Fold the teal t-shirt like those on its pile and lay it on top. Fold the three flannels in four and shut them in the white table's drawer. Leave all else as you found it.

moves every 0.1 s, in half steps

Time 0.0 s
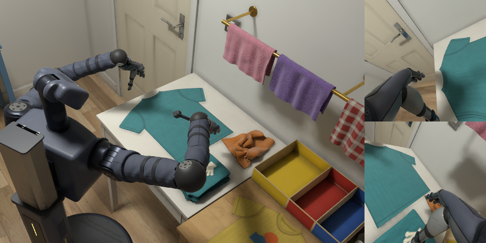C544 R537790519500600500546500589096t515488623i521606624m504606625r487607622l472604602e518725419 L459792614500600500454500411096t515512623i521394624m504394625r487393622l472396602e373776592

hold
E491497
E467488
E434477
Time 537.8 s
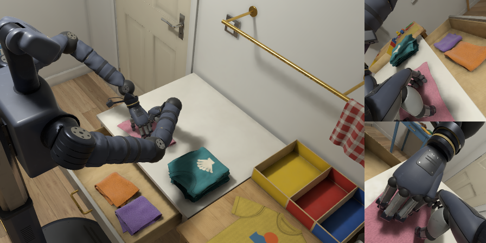C544 R486820565500600500436500577062t515509624i521585625m504585625r488586622l472588609e487758473 L467820552500600500436500577062t515492625i521415626m504415625r487414622l473415610e391729593

R500504500
R500504500 L500504500
R500506500m500501501
hold
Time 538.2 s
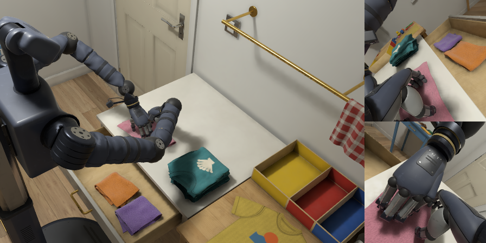C544 R485820565500600500436500577062t515508624i521585625m504585625r488586622l472588609e487758473 L467820552501600500436500577063t515492625i521415626m504415625r487414622l473415610e391729593

R500504500500500500500
Ri500501500 L500504500t500499499i499500499
R503506500500500500500
R503506500 L500504500m500499500
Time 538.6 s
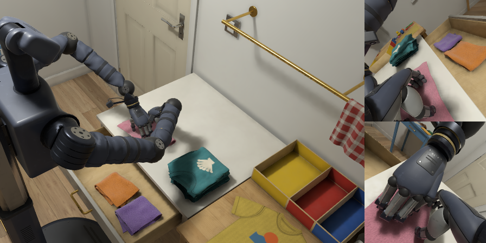C544 R486820565500600501436499577062t515508624i521585625m504586626r488586622l472588609e487758473 L467820552501600500436500577062t515492624i521415625m504415625r487414622l473415610e391729593

Rm499500500
Rt499499501 Li500500501
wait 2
R501506499 Lt500499501
Rt500501499i500496500m500496500r500496500l500496500 Lt500494501i500504500m500504500r500504500l500498499
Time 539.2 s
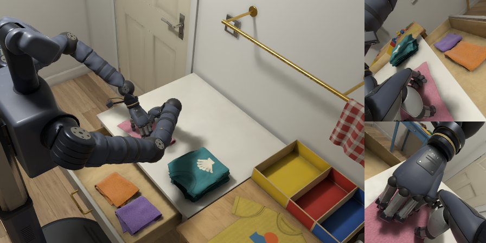C544 R485820565500600501436499577062t515508625i521585625m504586625r488586622l472588609e487758473 L467820552501600500436500577062t515492624i521415626m504415625r487414622l473415610e391729593

Ri500495500m500495500r500495500 Lm500505500r500505500l500499499
Rt500503500i500495500m500495500r500495500l500496500 Li500504500m500505500r500505500l499499499
Rt500505500i500495500m500495500r500495500l500496500 Lt500496500i500505500m500505500r500505500l499498499
R501506499t500505500i500495500m500495500r500495500l500496500 Lm500505500r500505500l499497498
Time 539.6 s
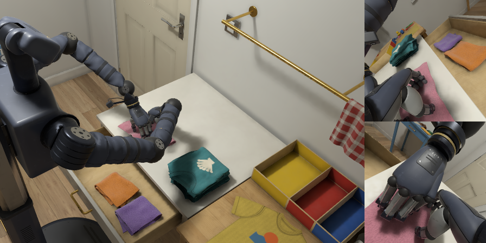C544 R485821565500600501436499577056t515510624i521580625m504581625r488580622l472583610e487758473 L467820552501600500436500577054t515488625i521418626m504419625r487420622l473418611e391729593

R501508499t500505500i500495500m500495500r500495500l500496500 L499506501t500497500i500505500m500505500r500505500
Rt500505500i500495500m500495500r500495500l500496500 Lt501496500i500505500m500505500r500506500l499492498
Rt500505500i500495500m500495500r500495500l500496500 L499504501t501496500i500505500m500505500r500506500
Rt500505500i500495500m500495500r500495500l500496500 Lt501495500i500505500m500505500r500506500
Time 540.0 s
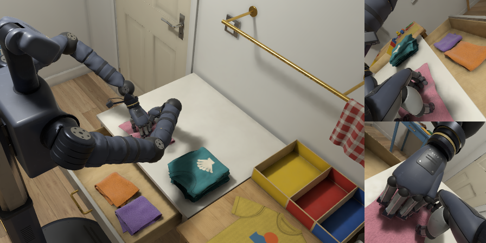C544 R485821565500600501436499577047t515514624i521575625m504576625r488573622l472577609e487758473 L467820552501600500436500577046t515485625i521423626m504425625r487427622l473412610e391729593

Rt500505500i500495500m500495500r500495500l500496500 Lt500495500i500506500m500505500r500506500
Rt500505500i500495500m500495500r500495500l500496500 Lt500495500i500506500m500505500r500506500
Rt500505500i500495500m500495500r500495500l500496500 Lt501495500i500506500m500505500r500506500
Rt500505500i500495500m500495500r500495500l500495500 L500506500t501495500i500506500m500505500r500506500
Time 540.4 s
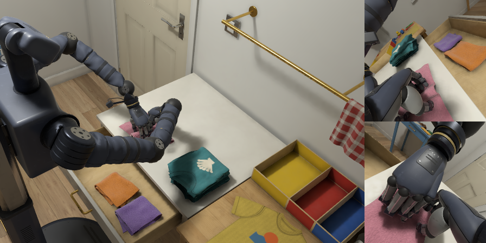C544 R485821565500600501436499577037t515518625i521570626m504570625r488567622l472572609e487758473 L467820552501600500436500577035t514480625i521430626m504431625r487435622l472410609e391729593

Rt500506500i500494500m500495500r500495500l500495500 Lt501494500i500506500m500505500r500506500
Rt500506500i500494500m500495500r500495500l500495500 Lt500494500i500507500m500505500r500506499
Rt500506500i500494500m500495500r500495500l500494500 Lt500494500i500507500m500505500r500506499
Rt500506500i500494500m500495500r500495500l500494500 Lt501494500i500507500m500505500r500506500
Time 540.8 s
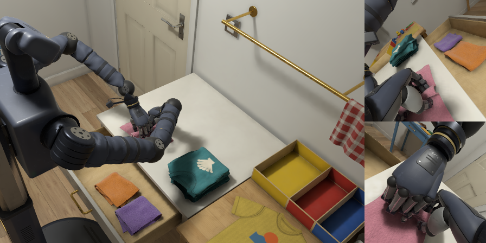C544 R485821565500600501436499577027t516522625i521564626m504565625r488561622l472565610e487758473 L467820552501600501436500577023t514475625i521437626m504437625r487441622l472410609e391729593

Rt499507499i500493499m500495500r500495500l500494500 L499504501t501493499i500508499m500505500r500505500
Rt499507499i500493499m500495500r500495500l500494500 Lt501493499i500508499m500505500r500506500
Rt499507500i500493500m500495500r500494500l501494500 L499506501t501493499i500508499m500505500r500507499
R501506499i500494500m500495500r500494500l501494500 Lt501496500i500508500m500506500r500507499
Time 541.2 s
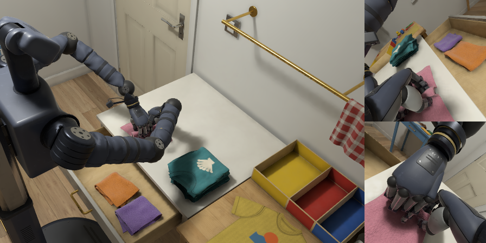C544 R485820565500600501436499577018t516527625i521559626m504560626r487555622l472557610e487758473 L467820552501600501436500577014t514472625i521443626m504443626r487447622l472410609e391729593

Rt499502500i500492499m500494500r500494499l500494500 Lt501499500i500508499m500506500r500506499
Ri500491498m500494499r500494499l500494500 Lt501499499i500509498m500506499
Ri500496499m500493499 Li500505498m500507499
Rm500493499 L497508503t501492498i500506498m501502499
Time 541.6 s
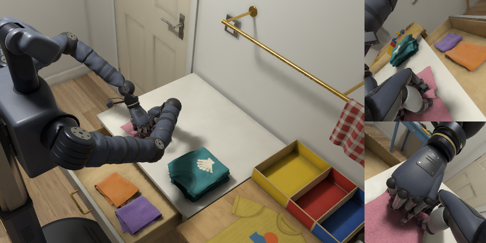C544 R485820566500600501436499577015t516525625i521555627m504555626r487550622l472551610e487758473 L467820552501600501436500577012t514475625i521448626m503448626r487451622l472410609e391729593

R504508496m500494499 Lt502483496i499508497m501503498
Rt500507499i500496499m500498499 Lt503476494i499511496m501504497
Rt500514497i500493498m500497498 Lt503474493i499512495m500505497
Rt501520495i499489496m500495497 Lr501504498
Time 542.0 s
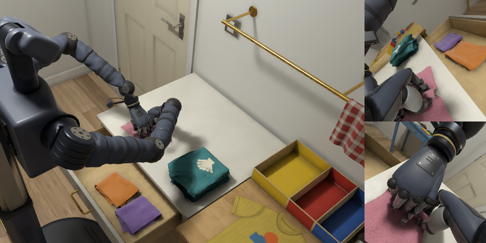C544 R485820565500600501436499577013t516526625i521555627m504553626r487548622l472549610e487758473 L467820552501600501436500577008t514472625i521450626m504449625r487451622l472410609e391729593

Rt501526492i499485495m500493497
Ri499485494 Lm501506497
Rt502524492 L497508500
Ri497485494m501492497
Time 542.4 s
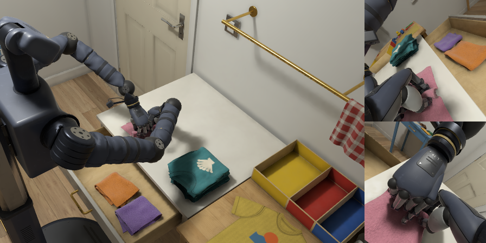C544 R485820565500600501436499577007t516531625i523553626m504552626r487548622l472549610e487758473 L467820552501600501436500577007t514471625i523449626m504449625r487451622l472410609e391729593

hold
Ri497485494
Rt502524492
hold
hold
Ri499484494
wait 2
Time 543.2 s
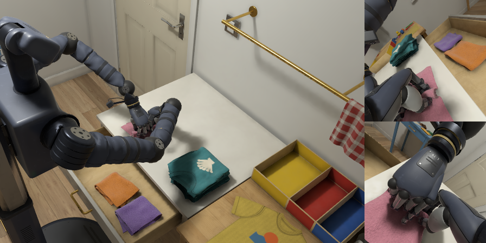C544 R485820565500600501436499577006t516531625i523553626m504552626r487548622l472549610e487758473 L467820552501600501436500577007t514471625i523449626m504449625r487451622l472410609e391729593

Rt501525492m500492496
R504508496m500491496
hold
Rt501526491i497484494
R506508497
hold
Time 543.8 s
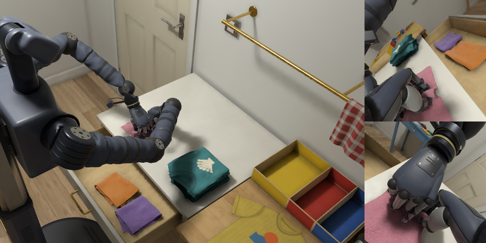C544 R485820565500600501436499577005t517530625i527550626m503551626r487548622l472549610e487758473 L467820552501600501436500577007t514471625i523449626m504449625r487451622l472410609e391729593

hold
Ri492487495
R504508496
Ri495485494 L497510500
hold
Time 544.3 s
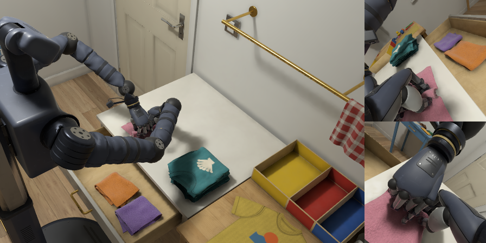C544 R485820565500600501436499577006t516531625i521552626m503551626r487548622l472549610e487758473 L467820552501600501436500577007t514471625i523449626m504449625r487451622l472410609e391729593

L497508500
hold
Ri494486494
hold
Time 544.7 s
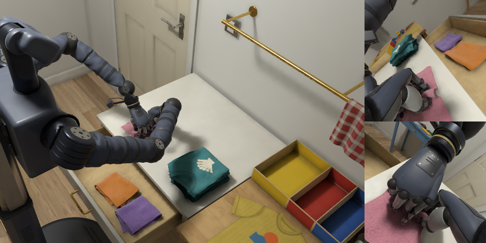C544 R485820565500600501436499577006t517531625i523551626m503551626r487548621l472549610e487758473 L467820552501600501436500577007t514471625i523449626m504449625r487451622l472410609e391729593

L497506500
hold
L497508500
hold
R504504499 L497504500499500501500
R504500499 L497500500
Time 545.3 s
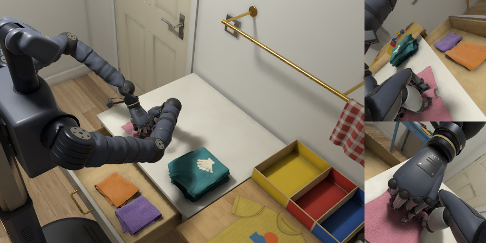C544 R485820565500600501436499577006t517531625i522553626m503551626r487547621l472549610e487758473 L467820552501600501436500577007t514471625i523449626m504449625r487451622l472410609e391729593

R503494497 L497494500
R503490497 L497490500499500501500
R501486499499500499500 L497486500
R501482499 L499482499499500501500
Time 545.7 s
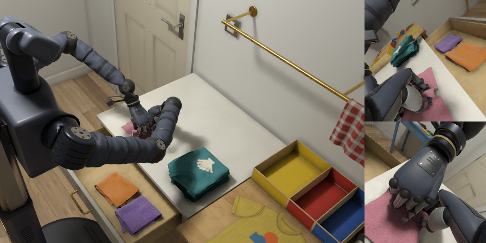C544 R485818565500600500436500577006t517531625i522553626m503551626r487547621l472549610e488758472 L467818552500600500436500577006t514471625i523449626m504449625r487451622l472410609e390728593

R501478499 L499480499
R501476499 L497478500
R501472499 L497474500
R500468500 L499470499
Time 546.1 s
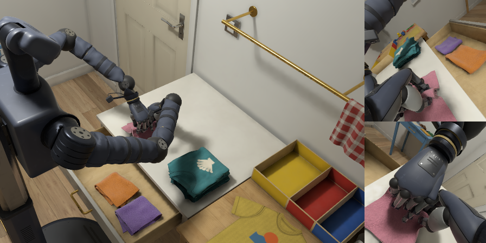C544 R485813565500600500436500577006t517531625i522553626m503551626r487547621l472549610e489757472 L467813552500600500436500577006t514471625i523449626m504449625r487451622l472410609e389725594

R500466500 L496468498e498474504
R499466499 L496466498e494472505
R500464497 L496466498e494472505
R499464499 L496466498
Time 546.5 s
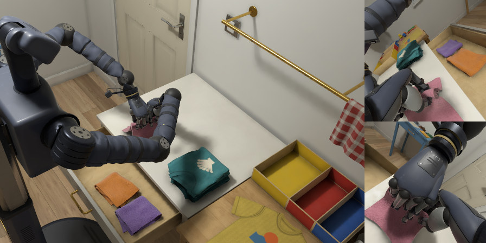C544 R484806565500600500436500577006t517531625i522553626m503551626r487547621l472549610e492754471 L466806551500600500436500577006t514471625i523449626m504449625r487451622l472410609e388719595

R499464499 L496466498501500501500
R497466497501500501500 L493466498
R494466497503500503500 L492466500503500503500
R493464498503500503500 L490466498
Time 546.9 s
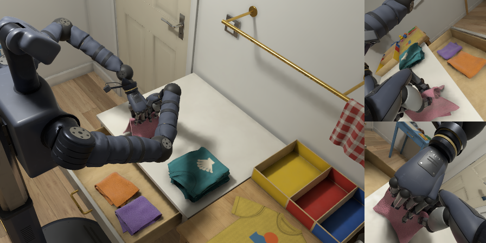C544 R483799564499600501436498577006t517532625i522553626m503551626r487547621l472549610e494753469 L465798551499600501436499577006t514471625i523449626m504449625r487451622l472410609e387714596

R493462498 L489466497503498503500
R490464498501500501500 L487466498503498503500
R490464498504500502500 L487464498503500503500e493470501
R490466498 L487466498e494470500
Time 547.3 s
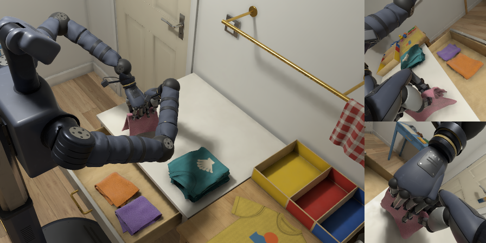C544 R481791564497600503436496577006t517532625i522553627m503551626r487547621l472549610e495751468 L463791551497600503436496577006t514471625i523449626m504449625r487451622l472410609e385708597

R493478498501500501500 L492480500501500501500e493482501
R499492499 L497494500e496496501
Le500498500
L500500500
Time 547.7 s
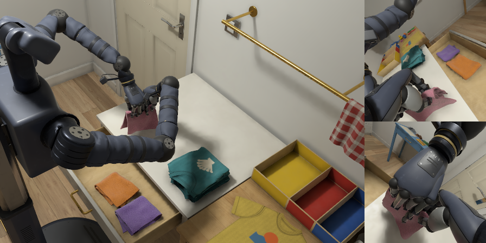C544 R480788564497600504436495577005t517532625i522553627m503551626r487547621l472549610e496751468 L462788551496600503436495577006t514471625i523449626m504449625r487451622l472410609e384706597

hold
hold
hold
hold
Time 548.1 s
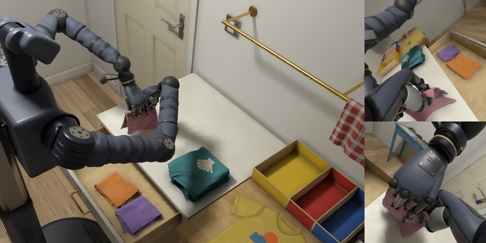C544 R480788564497600504436495577005t517532625i522553627m503551626r487547621l472549610e496751468 L462788551496600504436495577006t514471625i523449626m504449625r487451622l472410609e384705597

hold
hold
hold
hold
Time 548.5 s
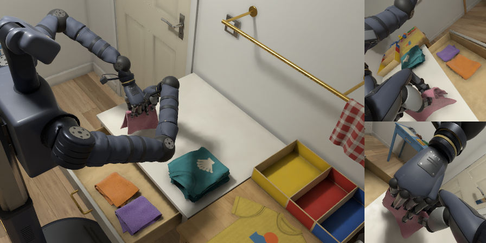C544 R480788564497600504436495577005t517532625i522553627m503551626r487547621l472549610e496751468 L462788551496600503436495577006t514471625i523449626m504449625r487451622l472410609e384705597

hold
hold
hold
hold
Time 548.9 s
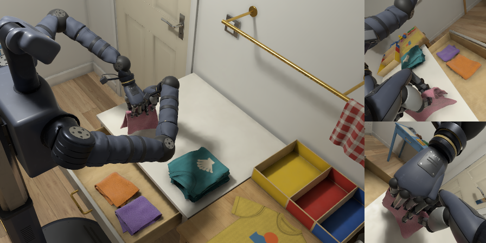C544 R480788564497600504436495577005t517532625i522553627m503551626r487547621l472549610e496751468 L462788551496600503436495577006t514471625i523449626m504449625r487451622l472410609e384705597

hold
hold
R478494488506500503500 L477496486504500504500
R455490474510500508500e509520462 L455492474510500508500
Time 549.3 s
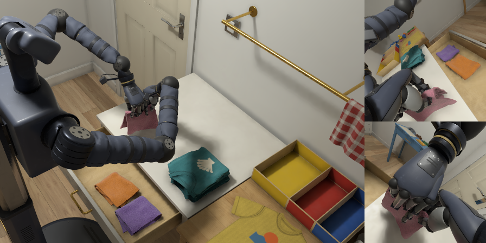C544 R478788563496600505436493577005t517532625i522553627m503551627r487547621l472549610e496752466 L460788550495600504437493577006t514471625i523449626m504449625r487451622l472410609e384704597

R445490469511500509500 L445490469514498509500
R445490469511500509500 L445492469514498509500t503477492
R446494473511500509500 L448494472512500511500e499480496
R449498476511500509500 L450496475512500511500e493496501
